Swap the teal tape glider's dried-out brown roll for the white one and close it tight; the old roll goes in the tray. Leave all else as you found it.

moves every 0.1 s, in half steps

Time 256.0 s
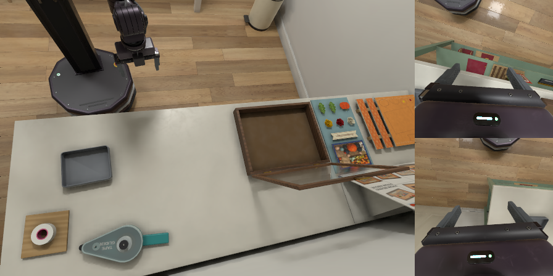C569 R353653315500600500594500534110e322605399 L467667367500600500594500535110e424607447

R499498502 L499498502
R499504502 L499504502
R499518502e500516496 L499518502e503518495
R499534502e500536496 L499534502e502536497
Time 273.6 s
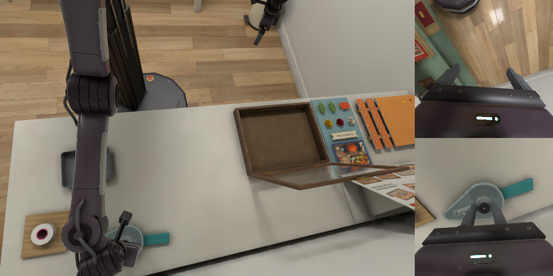C569 R468683224500600500596500471037e456610311 L594685448500600500531500595110e505626463

R499498502499606502500
R499496502500606500500
R499498502500606500500
R499498502499606502500
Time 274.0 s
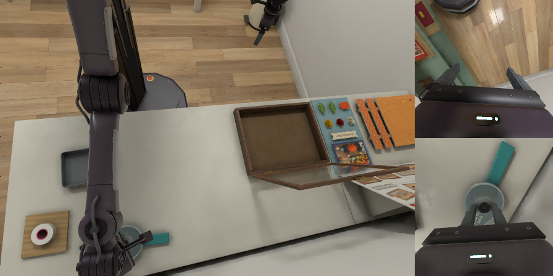C569 R468683224500600501543500410037e460611313 L594685448500600500531500595110e505626463

R498498503499606502500
R498498503499606502500
R499498502500606500500
R499496502500606500500
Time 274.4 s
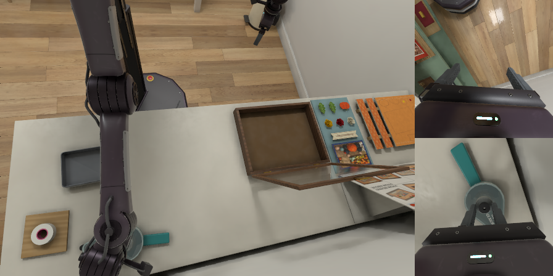C569 R468683224501600500463501407037e465610312 L594685448500600500531500595110e505626463

R498496503499596502500e516488489
R498498503499580502463
R498498503500548500500
R499496502500518500500
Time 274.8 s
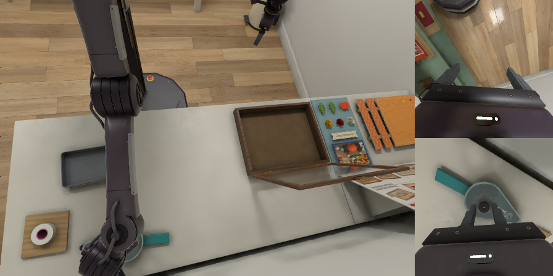C569 R468683224500600500423500436037e468608310 L594685448500600500531500595110e505626463

hold
hold
hold
hold
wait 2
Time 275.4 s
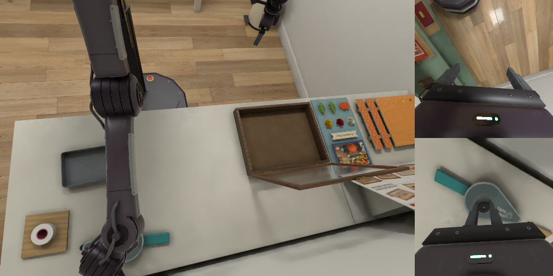C569 R468683224500600500423500436024e468608310 L594685448500600500531500595110e505626463

R499502502500492500500
R499506502500478500500
R499506502498444499500
R499506502500408500500
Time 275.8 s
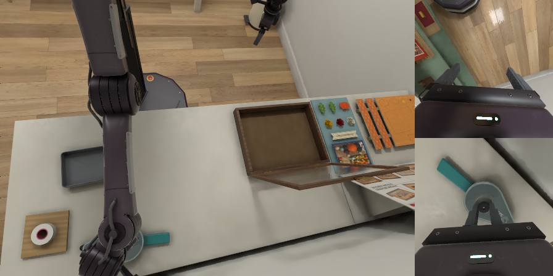C569 R468683224500600500446500416024e467608310 L594685448500600500531500595110e505625463

R499506502500394500500
R498506503500390500500
R498506503500390500500
R498506503500390500500
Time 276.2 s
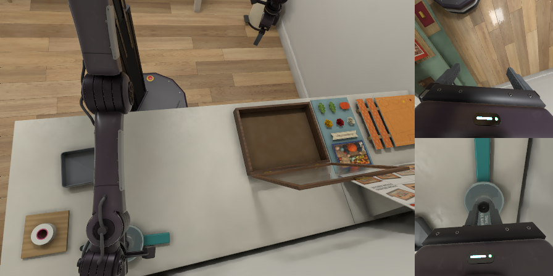C569 R468683223500600500526500403024e463610312 L594685448500600500531500595110e505625463

R498506503500392500500
R498506503500390500500
R498506503500390500500
R500506504500390500500e473490486
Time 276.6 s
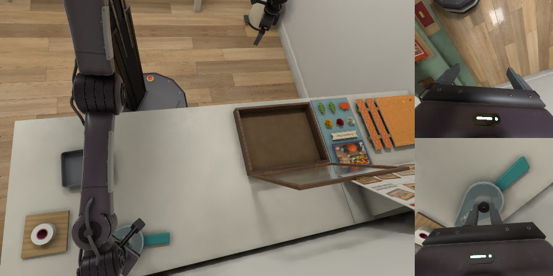C569 R468683223500600500589500454024e459610311 L594685448500600500531500595110e505626463

R500506504500390500500
R498506503500390500500
R500506504500392500500
R500506504500390500500
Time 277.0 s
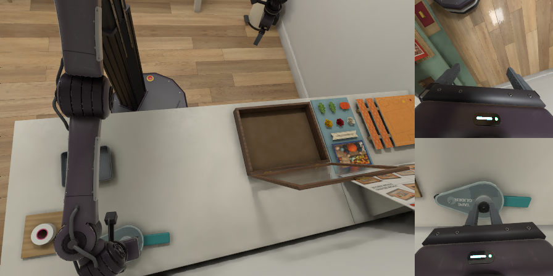C569 R469683223500600500594500534024e453606307 L594685448500600500531500595110e505626463

R499506506500390500500
R499506506500390500500
R499506506500390500500
R499506506500390500500
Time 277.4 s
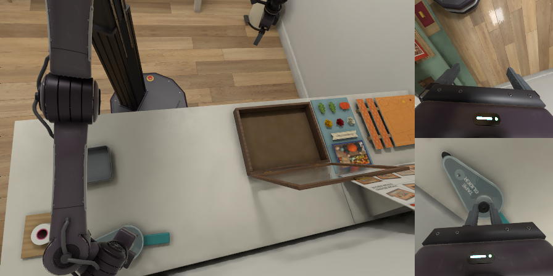C569 R469683223500600500538500593024e450600301 L594685448500600500531500595110e505626463

R497506505500392500500
R497506505500392500500
R497506505499390502500
R497506505499390502500
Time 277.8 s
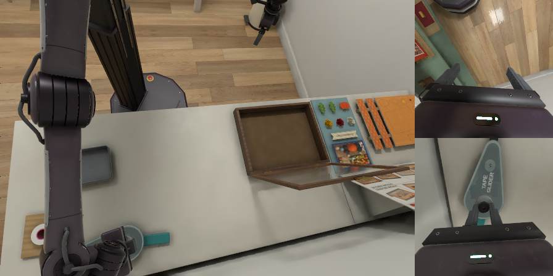C569 R469683224500600500467500594024e449594296 L594685448500600500531500595110e505626463

R497506505500390500500
R497506505500394500500
R497502505500420500500
R497500505500450500515
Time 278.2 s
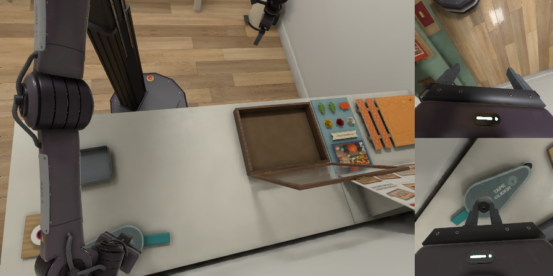C569 R469683224500600500410500544024e450590294 L594685448500600500531500595110e505626463

R497500505500474500512
hold
hold
R500496504500506500500
